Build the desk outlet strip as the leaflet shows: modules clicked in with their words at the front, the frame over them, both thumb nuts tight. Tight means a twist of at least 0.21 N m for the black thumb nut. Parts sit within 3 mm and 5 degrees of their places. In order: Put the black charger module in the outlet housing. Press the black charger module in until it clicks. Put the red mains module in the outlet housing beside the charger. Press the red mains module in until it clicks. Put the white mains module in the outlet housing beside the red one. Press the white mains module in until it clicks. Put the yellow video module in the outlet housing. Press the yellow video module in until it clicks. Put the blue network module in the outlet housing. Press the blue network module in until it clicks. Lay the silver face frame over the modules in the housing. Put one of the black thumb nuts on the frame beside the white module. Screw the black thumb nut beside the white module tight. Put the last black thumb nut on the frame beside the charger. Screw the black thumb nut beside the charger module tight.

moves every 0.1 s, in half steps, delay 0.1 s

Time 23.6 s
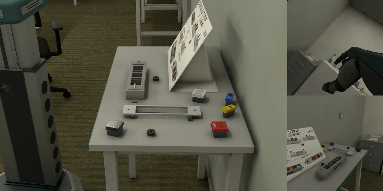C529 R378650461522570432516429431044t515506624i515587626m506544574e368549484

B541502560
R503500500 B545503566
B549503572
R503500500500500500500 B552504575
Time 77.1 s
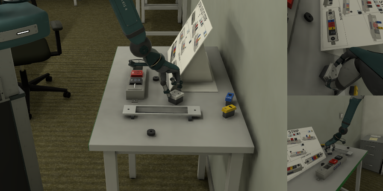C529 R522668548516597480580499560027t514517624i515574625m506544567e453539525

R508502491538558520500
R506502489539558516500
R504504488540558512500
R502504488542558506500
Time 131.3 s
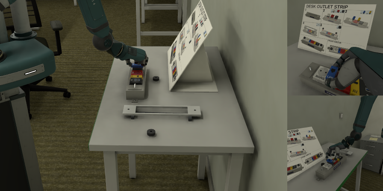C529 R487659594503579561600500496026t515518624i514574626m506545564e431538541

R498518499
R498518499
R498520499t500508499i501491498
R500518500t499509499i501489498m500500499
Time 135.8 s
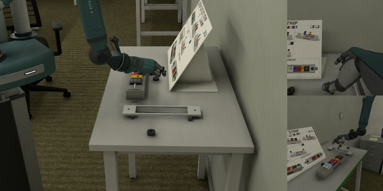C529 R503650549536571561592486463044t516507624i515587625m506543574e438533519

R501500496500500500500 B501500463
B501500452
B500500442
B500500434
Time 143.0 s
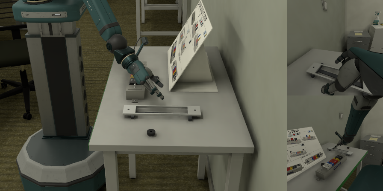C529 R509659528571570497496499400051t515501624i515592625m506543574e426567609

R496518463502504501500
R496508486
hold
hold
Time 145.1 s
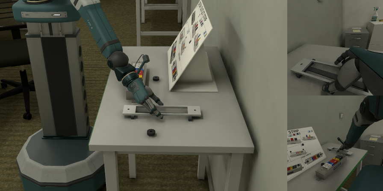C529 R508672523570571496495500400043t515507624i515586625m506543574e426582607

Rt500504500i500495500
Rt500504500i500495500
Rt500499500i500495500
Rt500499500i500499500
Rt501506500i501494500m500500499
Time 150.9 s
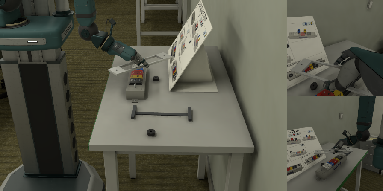C529 R490649567556571543561500421036t515511624i515580625m506545563e429527568

B574500500
B574500500
B574500500
B572500500
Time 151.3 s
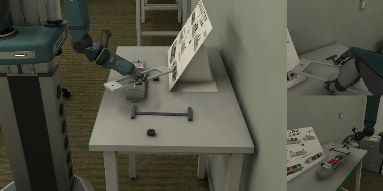C529 R489649535556571543561500421036t515511624i515580625m506545563e427527536

B570500500
B568500500
B566500500
B563500500
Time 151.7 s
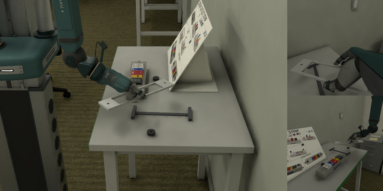C529 R488649506556571543561500421036t515511624i515580625m506545563e426527507

B559500500
B554500500
B550500500
B546500500
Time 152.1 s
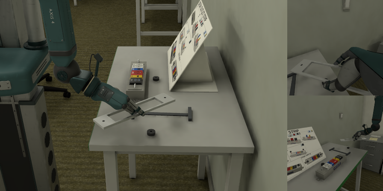C529 R487649482556571543561500421036t515511624i515580625m506545563e425527483

B542500500
B536500500
B531500501
B525500500
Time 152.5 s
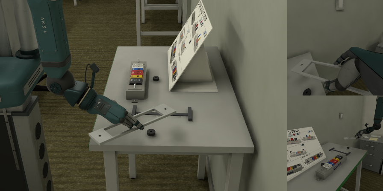C529 R486649465556571543561500421036t515511624i515580625m506545563e425527467

B520500500
B514500500
Rt502516498 B508500500
B502500501
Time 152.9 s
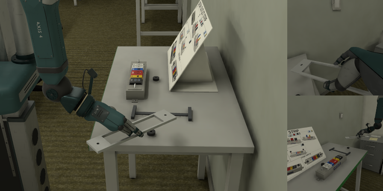C529 R486649459556571543561500421036t515511624i515580625m506545563e424527460

B500500508
B500500518
B500500530
B500500540
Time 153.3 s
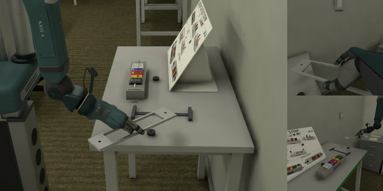C529 R487649465554571546565500424036t515511624i515580625m506545563e425527463

R500498503 B500500549
B500500557
R499498502 B500500565
B500500571
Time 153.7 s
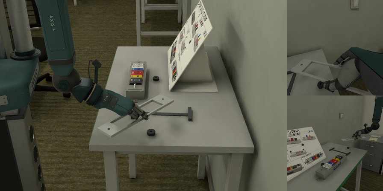C529 R489649486546571554577500436036t515511624i515580625m506545563e428527474

R499500502 B500500575
B500500578
B500500580
B500500580
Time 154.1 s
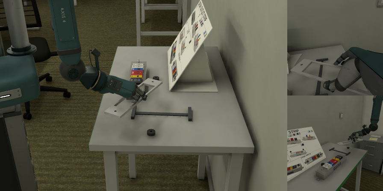C529 R485649515532571563589500455036t515511624i515580625m506545563e429527490

B500500578
B500500575
R500498500500500500500 B500500570
B500500565
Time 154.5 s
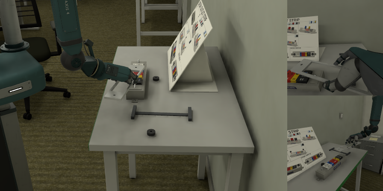C529 R475649542517571569597500476036t515511624i515580625m506545563e427527504

B500500558
B500500549
B500500539
B500500529
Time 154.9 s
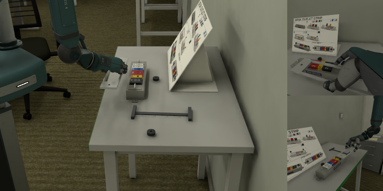C529 R465649559506571570600500491036t515511624i515580625m506545563e423527514

R500498497 B500500519
B500500509
R500500497
hold
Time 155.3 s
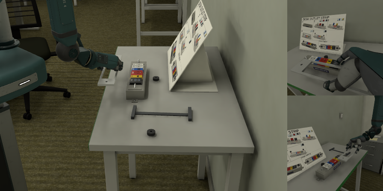C529 R463649562504571570600500495036t515511624i515580625m506545563e422527516

hold
R500498500
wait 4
R503500503
R522500520
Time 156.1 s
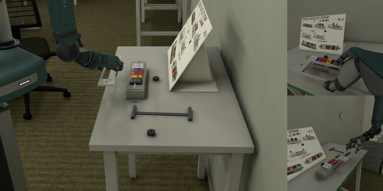C529 R463649562504571570600500495036t515511624i515580625m506545563e422527516

R546502542
R563504559501500498500
R571504565503500500500
R574508568
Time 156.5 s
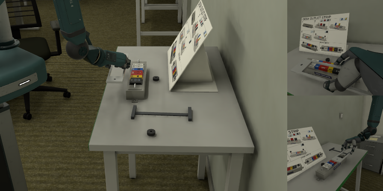C529 R473650572504570571600500495036t515511624i515579625m506545563e425532519

R570514562501500498500
R551526544
R529536524501500498500
R512526507
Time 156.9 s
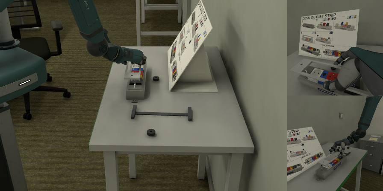C529 R486655584504570572600500495036t515511624i515580625m506545563e429541523

hold
hold
hold
R501504498499500502500
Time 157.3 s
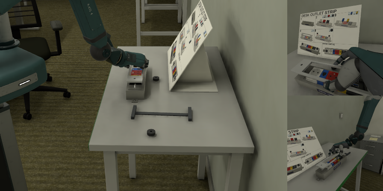C529 R487657584504569572600499495036t515511624i515579625m506545563e430542523

R501508496
R501510496497500500500
R501512498
R500512500500500500500
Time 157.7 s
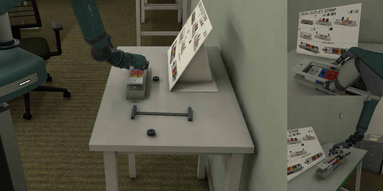C529 R487659584504571571600500495036t515511624i515580625m506545563e431543524

R498514499
R498514499
R498516499
R498514499
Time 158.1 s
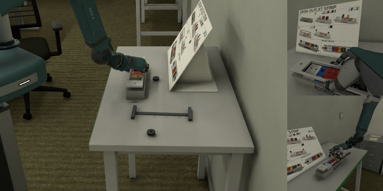C529 R487662584504570571600500495036t516511624i515579625m506545563e432546525

R498510499
R501504498
R501500498
hold
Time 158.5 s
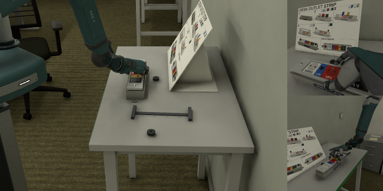C529 R487664584504570571600500495036t516511624i515579625m506545563e432547525

hold
Rt500508500i500491499
Rt500499500i500499500
Rt500498500i500502500
Rt500496500i500505500
Rt500492500i500511500m500499503
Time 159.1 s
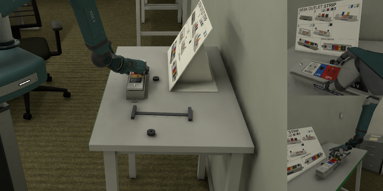C529 R487664584504570571600500495039t516508624i515581625m506545563e432547525

Rt500492500m500500506
Rt500496500i500506500m500500506
Ri500501500m500500506
Rt500501500m500499505
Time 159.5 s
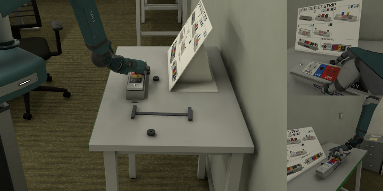C529 R487664584504570571600500495051t516501624i515591626m506544569e432547525

Rm500499504
R500492500
R500480500t500501500
R498478499
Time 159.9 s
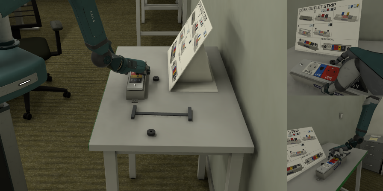C529 R487663584504570571600500495050t516502624i515591626m506543573e432546525

R498488499
Rm500500501
hold
hold
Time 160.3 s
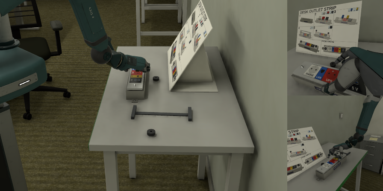C529 R487661584504570571600500495049t516503624i515591626m506543574e431544524

R517482514488492496500t500512500i500489500
R535466526475482490500
R542468531461470484500t500511500i500490500
R539482532452462479500t499500500i500499500
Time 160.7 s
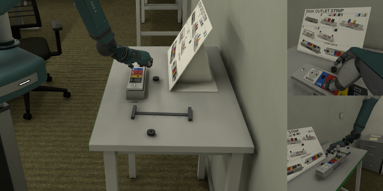C529 R493656588501581558599493508033t516513624i515580626m506543574e430542523

R537492530451458478500t500505499i501494499m500500499
R536496529452456479500t500502500i500495500m500501500
R534498528452454479500t500504500i500496500
R532502524453452482500t500502500i500497500
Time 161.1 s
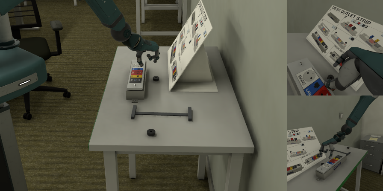C529 R500656593501597526589488544028t515516624i515575626m506544574e431545525

R531512515453450482500t501509499i501491499m500500498
R526524506457452483500t500502500i500497500m500499500
R515536497467460486500i500503500
R506540492476472491500i499505500m500500501
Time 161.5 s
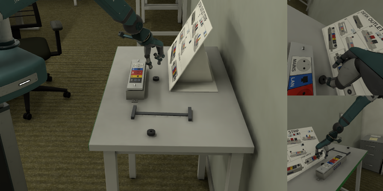C529 R506661594508600496567497574022t516520624i516572625m506543574e434553527

R501526493488486496500
R500508497t500499500
hold
R498500499500500500500
hold
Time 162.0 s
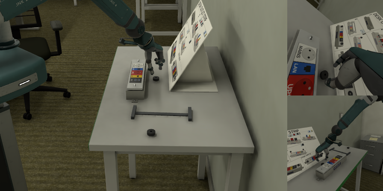C529 R506665593511599491562500578025t515519624i515575625m506544574e434556528

R500504500
R500520500
R497536500
R499540502
R499536502
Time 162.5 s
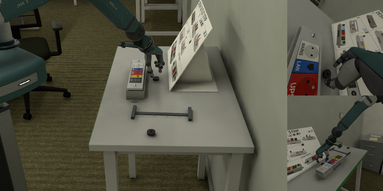C529 R506670593510599491562500578025t515519624i515575625m506544574e435560529

R500520500
R500506500
hold
hold
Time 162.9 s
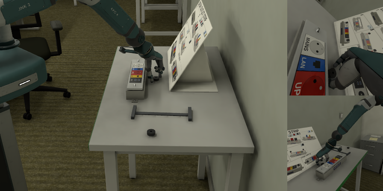C529 R506674593511599491562500578025t515519624i515575625m506544574e436562529

Rt500505500i500496500
hold
Ri500496500
Rt500504500i500496500
Ri500496500
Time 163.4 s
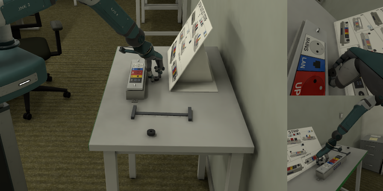C529 R506674593511599491562500578018t516524624i515570625m506544574e436562529

Rt500503500i500496500
R498500499t500504500i500496500
Ri500496500
Rt500504500i500498500
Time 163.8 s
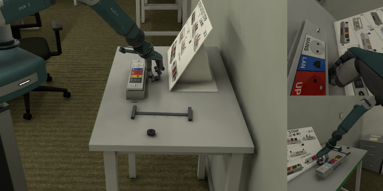C529 R506674593511599491562500578013t516527624i515567625m506544574e436562529

Rt500505499i501494499m500500499
Rt501513496i502487496m500500497
Rt502518494i503481494
R505480494503500497500m500500497
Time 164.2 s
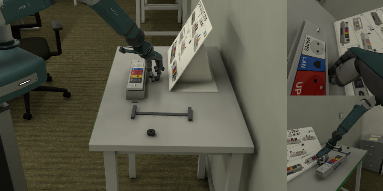C529 R506674593511599491562500578010t516529624i516565625m506544572e436562529

R514444486506502492500t501518494i502481494m500500497
R514428483515502481500m500500497
R506434489527502467500m500500497
R480452518527496470500
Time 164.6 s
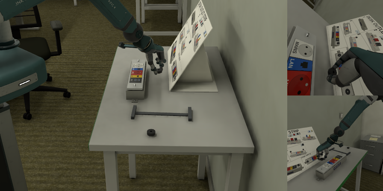C529 R509661591525597502562482576010t515529624i515565625m507544568e434551526

R446464557517488483500t502518495m500500497
R426474584499482502500
R419478596478480521500m500500497
R429488587470482527500
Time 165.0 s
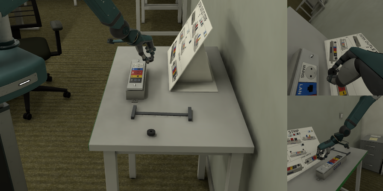C529 R496655607524597505553482583010t515529624i515564625m507544565e427548531

R445506564473486524500
R464514541482492516500t503519494i503482494m500501498
R484508520
hold
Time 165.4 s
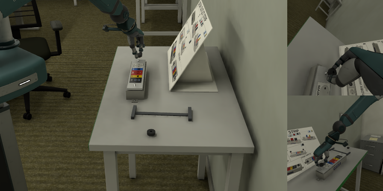C529 R488656616512599493548500588010t515529624i515564625m507545563e424553536

hold
hold
hold
hold
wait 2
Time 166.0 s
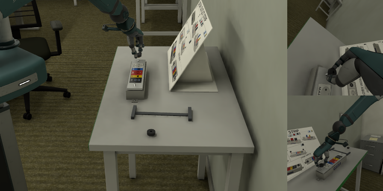C529 R487656616512599493548500588011t515529624i515564625m507545563e424553536

R500508500499502504500
R503514500498506506500
R503514500
R501510498
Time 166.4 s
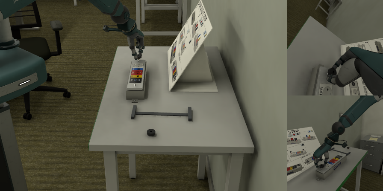C529 R488659616509599492550502586011t515529624i515564625m507545563e425555537

R498508499
R500508500
hold
hold
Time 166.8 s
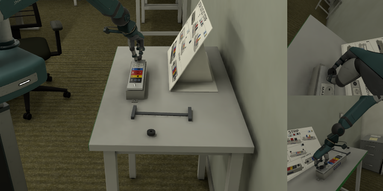C529 R488660616509599492550502586011t516529624i515564625m507545563e425556537

hold
R500500500t501510498i502491498
Rt500499500i500499500
Rt500498500i500502500
Rt500496500i499504500
Rt500491500i500511500m500499503
Rt500487500i500513500m500499507
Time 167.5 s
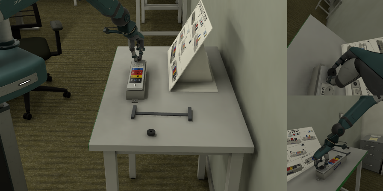C529 R488660616510599492550502586018t515523625i515569625m507544563e425556537

Rt500491500m500499509
Ri500504500
Ri500501500m499500505
hold
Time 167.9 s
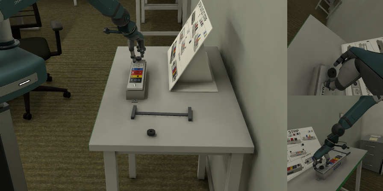C529 R488660616510599492550502586031t515514624i515579625m507543572e425556537

hold
Rm500500501
R500502497506510505500
R499504494514530514500
R498502490515532517500
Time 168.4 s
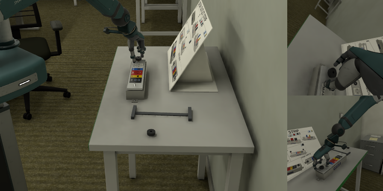C529 R487661615506600495555501583032t515514624i515579625m506543574e425556537

R491500485508518509500
R491500477
R501498467500504500500
R500500462
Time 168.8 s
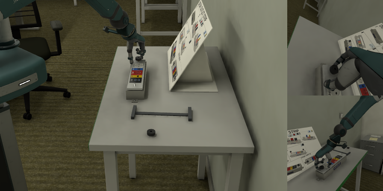C529 R486661612500600500565500576033t515514624i515580625m506543574e425552535

R489500463
R473500473i500494500
R459500487500496500500i501492500
R456500510500492500500i503491500
